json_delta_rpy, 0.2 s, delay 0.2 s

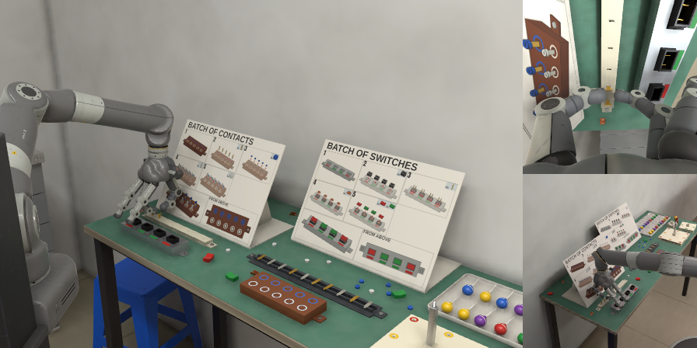R 670 -140 37, -6 4 -100, -77 63 7, 12, tips 0 -19 158, 30 124 157, 0 16 160, -30 124 157. Base. Camera -937 -588 760, 93 8 -35, 8 -100 -1

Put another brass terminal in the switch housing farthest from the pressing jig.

{}
